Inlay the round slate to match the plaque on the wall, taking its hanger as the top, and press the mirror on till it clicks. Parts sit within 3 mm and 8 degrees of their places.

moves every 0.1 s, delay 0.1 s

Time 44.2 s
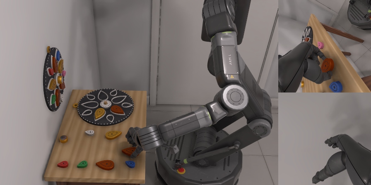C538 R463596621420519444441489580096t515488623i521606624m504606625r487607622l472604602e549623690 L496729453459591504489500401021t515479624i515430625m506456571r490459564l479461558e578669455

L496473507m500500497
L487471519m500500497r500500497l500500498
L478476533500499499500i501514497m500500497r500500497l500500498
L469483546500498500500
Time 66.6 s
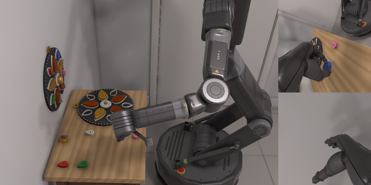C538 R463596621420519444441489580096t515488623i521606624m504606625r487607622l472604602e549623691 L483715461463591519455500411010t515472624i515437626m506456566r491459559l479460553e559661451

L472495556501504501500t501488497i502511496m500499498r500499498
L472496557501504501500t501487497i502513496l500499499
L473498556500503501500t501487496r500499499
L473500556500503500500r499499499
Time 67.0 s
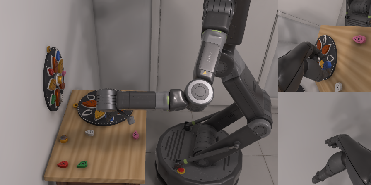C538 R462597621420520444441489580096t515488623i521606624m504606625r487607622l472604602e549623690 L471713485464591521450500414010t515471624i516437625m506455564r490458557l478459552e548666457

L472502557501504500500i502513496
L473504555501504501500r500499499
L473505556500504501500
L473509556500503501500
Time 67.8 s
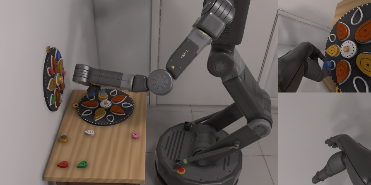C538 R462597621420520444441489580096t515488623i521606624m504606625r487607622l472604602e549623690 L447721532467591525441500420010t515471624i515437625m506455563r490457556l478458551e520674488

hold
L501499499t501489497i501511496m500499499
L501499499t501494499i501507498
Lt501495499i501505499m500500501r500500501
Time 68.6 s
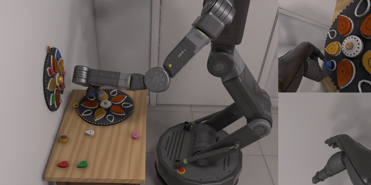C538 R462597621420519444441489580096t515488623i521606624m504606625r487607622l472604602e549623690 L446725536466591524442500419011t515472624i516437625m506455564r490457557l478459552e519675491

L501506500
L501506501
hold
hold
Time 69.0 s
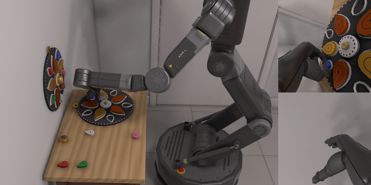C538 R462597621420520444441489580096t515488623i521606624m504606625r487607622l472604602e549623690 L446728536466591525442500419010t514471624i516436626m506456565r490458558l478459552e519675492

Lt502493499i501508498l501500500
Lt502492498i501509497m500500499r500499499
Lt502490498i501511497
Lt501492498i501508498
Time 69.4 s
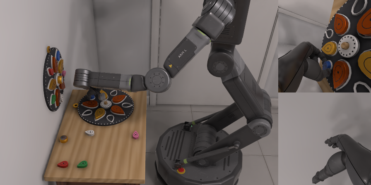C538 R462597621420519444441489580096t515488623i521606624m504606625r487607622l472604602e549623690 L446728536466591524442500419010t514471624i515437625m506456564r490458557l478459552e519675492

L501500500t501497500i501503500
L501501500t500501500i500499500m500500501r500501501
Lt500502500i500498500
L501500500t500502500i500498500
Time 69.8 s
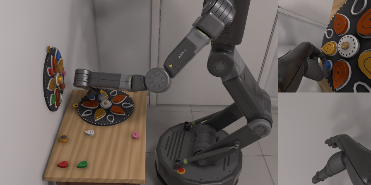C538 R462597621420519444441489580096t515488623i521606624m504606625r487607622l472604602e549623690 L446729536466591524442500419012t514472625i515436626m507456564r490458557l479459552e519675492

L500497500t500502500i500497500
L500493500t500505500i500493500m500500502r500500501l500500501
L501483500t501508500i500489500r500500503l500500503
L501474498500499500500i500493500m500500506r500500504l500501503
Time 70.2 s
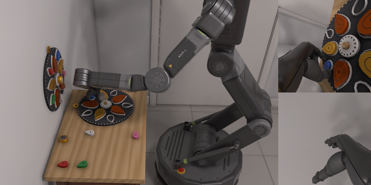C538 R462597621420520444441489580096t515488623i521606624m504606625r487607622l472604602e549623690 L446727536466591524442500419018t514476625i515430625m507456566r490458558l478459553e519675492

L502474486500495500500m500500506r500500504
L503478471500490500500m500500506r499500503l501502503
L504485455500485500500m500500504l501502503
L503489444501482501500r500500502
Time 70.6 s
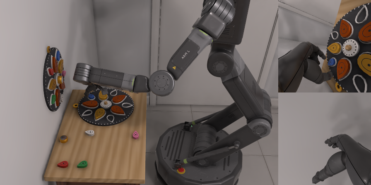C538 R462597621420519444441489580096t515488623i521606624m504606625r487607622l472604602e549623690 L447717527463591520451500413026t515481624i515425626m507456572r490458563l479461556e522674485

L504491439501480501500l500500502
L504493439500480500500
L504495439500480500500r500501501
L503496439500479500500
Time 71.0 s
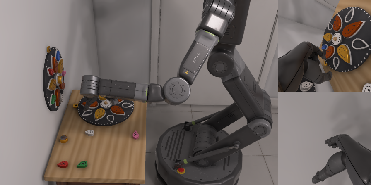C538 R462596621420519444441489580096t515488623i521606624m504606625r487607622l472604602e549623690 L448714499459591509479500402026t515482624i515425626m507456574r490458565l479461559e534672471

L503498440499479500500r500501501
L504501439499479500500l500500501
L504503440500480500500
L503504440500480500500
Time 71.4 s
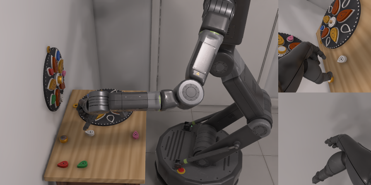C538 R462597621420520444441489580096t515488623i521606624m504606625r487607622l472604602e549623690 L449714472458591496511500401026t515482624i515425626m507456574r490460566l479461559e543669462

L503507439499479500500
L502510441499480501500
L502516453499484501500
L502519467499489500500
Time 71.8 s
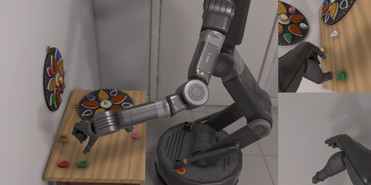C538 R462596621420519444441489580096t515488623i521606624m504606625r487607622l472604602e549623690 L450719445461590484540501408026t515482624i515425626m507456574r490460566l478461560e545666459

L501513484499494500500
L501504496
hold
hold
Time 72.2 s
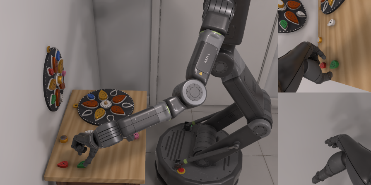C538 R462597621420520444441489580096t515488623i521606624m504606625r487607622l472604602e549623691 L450724438462590480547500412026t515482624i515425626m507456574r490460566l478461560e544666460

hold
hold
L500508501t500495500i500505500
L500516501500501500500
L500516502t500495500i500505500
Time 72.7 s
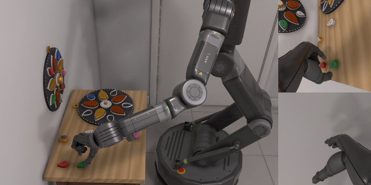C538 R462596621420519444441489580096t515488623i521606624m504606625r487607622l472604602e549623690 L450725438462590480546500411025t515481625i515426626m507456574r490460566l478461560e543667460

L501511501t500495500i500505500
L501506501t500496500i500505500
Lt500495500i500506500
Lt500495500i500506500
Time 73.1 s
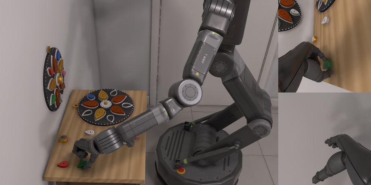C538 R462597621420520444441489580096t515488623i521606624m504606625r487607622l472604602e549623690 L450731438462590481546500411015t515474625i515433626m507456574r490460566l479461560e540668463

Lt500495500i500506500
L501499500t500498499i500504499
L501498500t500492497i501508497m500500499r500500499l500499498
L501495501t501487496i502513495m500500497r500500497l501500497
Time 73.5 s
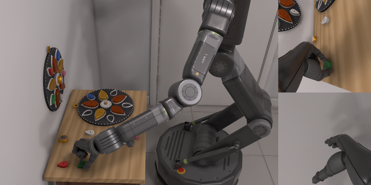C538 R462597621420519444441489580096t515488623i521606624m504606625r487607622l472604602e549623690 L450731438462590481546500411011t515472625i515436626m507456574r490460566l478461560e540668463

L501491501t501485496i502514496l501499497
L501483501i502513496m500500497r500500497l501499497
L502476502500499500500m500500497r500500497
L504474512500493500500m500500497l500500498e525498487
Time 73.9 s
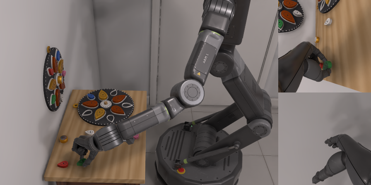C538 R462597621420520444441489580096t515488623i521606624m504606625r487607622l472604602e549623690 L450726438462590480546500411010t515471624i515437625m507456571r490460562l479460556e542667461

L507475522500486500500m500500497r500500497l500500498
L510481534500481500500e539506491
L512488542500476500500m500500497r500499497l500499498e534518504
L513492547501473500500e528525513
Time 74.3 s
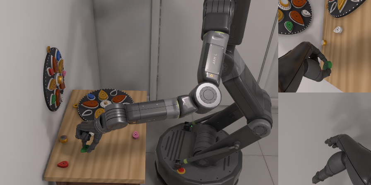C538 R463596621420519444441489580096t515488623i521606624m504606625r487607622l472604602e549623691 L454717449468590472565499424010t515471624i515438625m507456567r490460559l479460554e556668456

L512493549501471500500e519529522
L512496551500469500500m500500497r499499498l500499498e509535533
L513497553500466501500e501541547
L514499555499464501500e493542559
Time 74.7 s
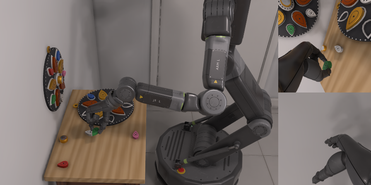C538 R463596621420519444441489580096t515488623i521606624m504606625r487607622l472604602e549623690 L460716470483591461591499459010t515471624i515438625m507456564r490458557l478459552e565681466

L514504557499463500500
L514510557500463500500
L512515549500469500500
L510520538499476499500e491511544
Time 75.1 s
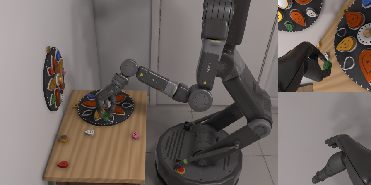C538 R462597621420519444441489580096t515488623i521606624m504606625r487607622l472604602e549623690 L467719494505591458599500512010t515471624i515438625m507456563r490458556l478458551e561697494

L506516521499486499500e494504520
L502507508
L501501500500499500500
hold
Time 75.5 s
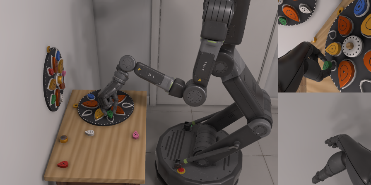C538 R462597621420519444441489580096t515488623i521606624m504606625r487607622l472604602e549623690 L469724502513590459596500529010t515471624i515438625m507456563r490458556l478458551e559700505

hold
L501503501
L502508501
L502510501
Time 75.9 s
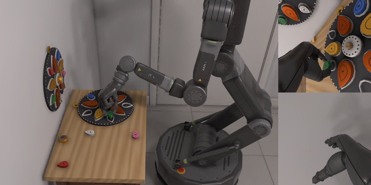C538 R462597621420519444441489580096t515488623i521606624m504606625r487607622l472604602e549623690 L469725502512590459596500530010t515471624i515438625m507456563r490458556l478458551e559700506

L501508500500499500500
L501504500
L501501500500500500500
hold
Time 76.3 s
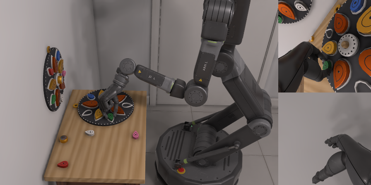C538 R462597621420519444441489580096t515488623i521606624m504606625r487607622l472604602e549623690 L470728502513590459595500530010t514471624i515437625m507456563r490458556l478458551e560700506

hold
Lt502491498i501509498r500499500
L501501500t500498500i500502500r500499500
Lt500501500i500499500r500501500
L501500500t500502500i500499500r500501500
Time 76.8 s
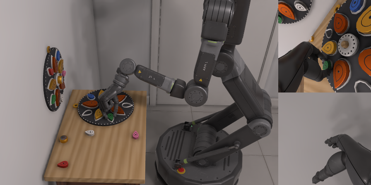C538 R463597621420519444441489580096t515488623i521606624m504606625r487607622l472604602e549623690 L470728502513590459595500530011t514472624i515436626m507456563r490458556l478458551e560700506

L501498500t500502500i500498500
L500494500t500503500i500498500
L500483500t500506500i500492499m500500502r500501502l500501501
L502474499t501507500i500491499m500501506r500501504l501503503
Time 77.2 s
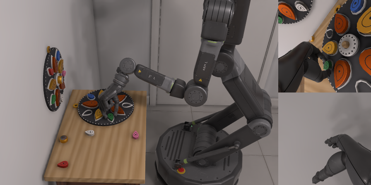C538 R462597621420519444441489580096t515488623i521606624m504606625r487607622l472604602e549623690 L470727502513590459595500530015t514474624i515434626m507456563r490459556l478458551e560700506

L511475491500503500500t501506500i500493500m499501509l501502505
L521481481501506500500r500500506
L532487469502509500500m500500505l500500502
L540493463502511500500r500500504l500500502
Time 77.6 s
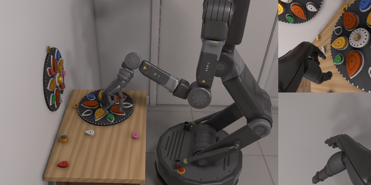C538 R462597621420519444441489580096t515488623i521606624m504606625r487607622l472604602e549623690 L476718497510591459597500524025t515481624i515425625m506457572r490460562l479461556e563700502

L543500460502512501500m500500502
L542506461502512501500r500500502l500500502
L534513469501510500500
L524518478501507500500l500500502
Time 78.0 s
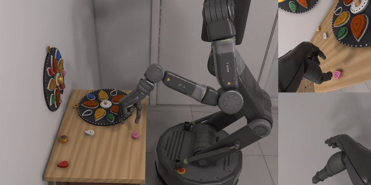C538 R463596621420519444441489580096t515488623i521606624m504606625r487607622l472604602e549623690 L493719480502592461600500507025t515481624i515425626m506457574r490460565l478461558e587693486

L513513488
Ll501500501
L499500501
hold
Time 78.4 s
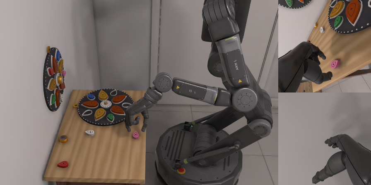C538 R463596621420519444441489580096t515488623i521606624m504606625r487607622l472604602e549623690 L498723475500592462600501502025t515481624i515425626m506457574r490460566l479461559e598688482

hold
hold
L500509500t500495500i500506500
L499517500500501500500
L499517500t500495500i500506500e501500501
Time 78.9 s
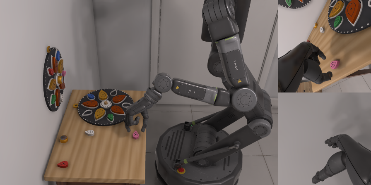C538 R463596621420519444441489580096t515488623i521606624m504606625r487607622l472604602e549623690 L498725475500592462600500502024t515481624i515426626m506457574r490460566l479461559e598689483

L500511500t500496500i500506500e501500500
L500506501t500496500i500506500e500500501
L500503501t500496500i500506500
Lt500496500i500506500
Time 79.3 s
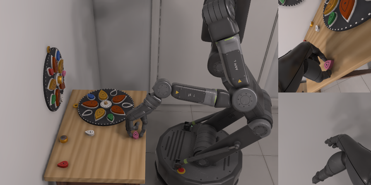C538 R463596621420519444441489580096t515488623i521606624m504606625r487607622l472604602e549623690 L498730475500592462600500502014t515475624i515434626m506457574r490460566l479461559e599689483

Lt500496500i500506500
Lt501496499i501506498
Lt501490497i502511496m500500497r500500497l500500498
L500496500t502485496i503514495
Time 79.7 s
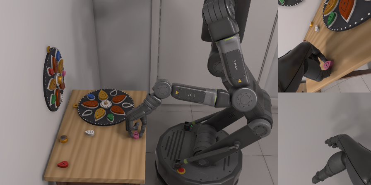C538 R463596621420519444441489580096t515488623i521606624m504606625r487607622l472604602e549623690 L497731475500592462600500501011t515473625i515438626m506457574r490460566l479461559e599689483

L500491500m500500497r500500497l501500497
L500483501t501484496i502514496m500500497r500500497
L500477503t501485496i501514495m500500497l501499498
L496472513500502499500m500500497r500500497l500500498
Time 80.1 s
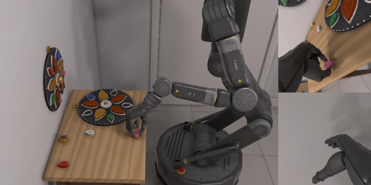C538 R463596621420519444441489580096t515488623i521606624m504606625r487607622l472604602e549623690 L498727475500592462600500502010t515472624i516438626m506457570r490460562l479461556e598688482

L490473525500503499500
L484480539500505500500m500500497r500499497l500500498
L481488549500507500500
L480492553500508500500
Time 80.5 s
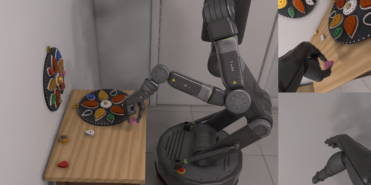C538 R463596621420519444441489580096t515488623i521606624m504606625r487607622l472604602e549623690 L494717485499592462600500497010t515472624i515439625m506457567r490460559l479461554e591691482

L480494553500508500500m500500497r500499498l500499498
L480497552500507500500
L480499552500507500500
L480501553500508500500t502485496m500499499r499499499l500499499
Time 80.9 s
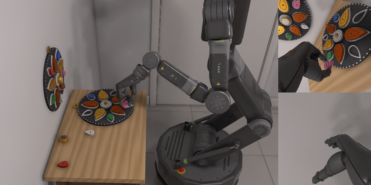C538 R463596621420519444441489580096t515488623i521606624m504606625r487607622l472604602e549623690 L485715508495592462599500485010t515472624i515438625m506456564r490458557l479459552e576697491

L480504552500508500500
L480509552501507500500
L482514550501507500500
L485518541501506501500e484501517
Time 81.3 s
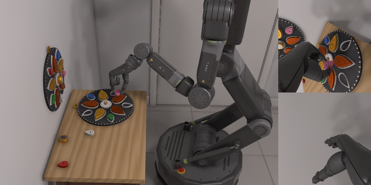C538 R462597621420519444441489580096t515488623i521606624m504606625r487607622l472604602e549623690 L475717531491592462597499474010t515472624i515438625m506456563r490458556l478458551e563700503

L490518529500504501500e485498502
L495512515e490497496
L499504504501501500500e497498497
L501500499501501500500
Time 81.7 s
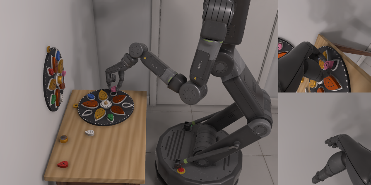C538 R462597621420519444441489580096t515488623i521606624m504606625r487607622l472604602e549623690 L470724545488592463595500468010t515472624i515438625m506456563r490458556l478458551e557700507

hold
hold
hold
L500499499
L500499498
